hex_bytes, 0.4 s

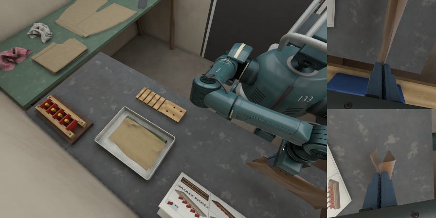R 347 573 115, 0 100 1, 57 -1 82, 3. L 506 571 -2, -1 100 0, 57 0 82, 3. Base. Camera 1576, -3 87 49, 100 4 0

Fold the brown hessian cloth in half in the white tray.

800800800800800800F3C800800800800800800F308007F3800
